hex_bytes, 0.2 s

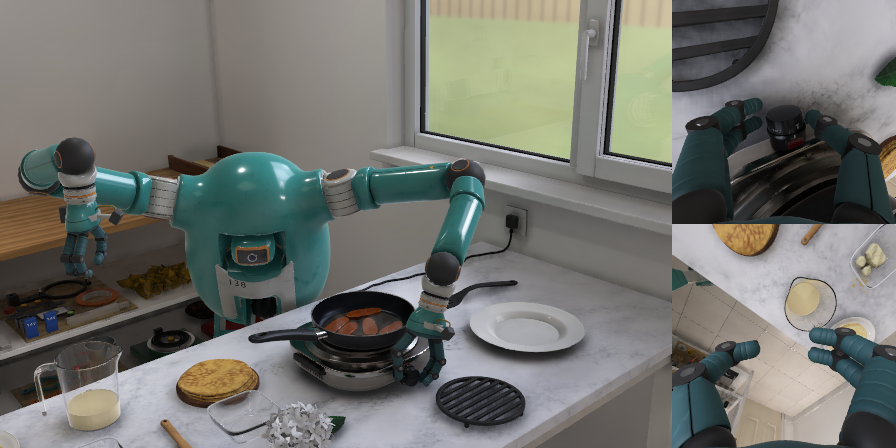R -507 582 1460, 0 100 0, -16 0 -99, 48, tips 0 -33 129, 12 32 131, -12 32 131. L 134 846 1475, -29 93 -24, -84 -37 -39, 48, tips 0 33 145, 12 -31 147, -12 -33 146. Base. Camera 1662, -1 32 95, 100 3 0

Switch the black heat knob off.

8008008008008008009DD80080080080080080080080080080480880B7F7805801A3E8007D97FF80081E7FF800816801800800800
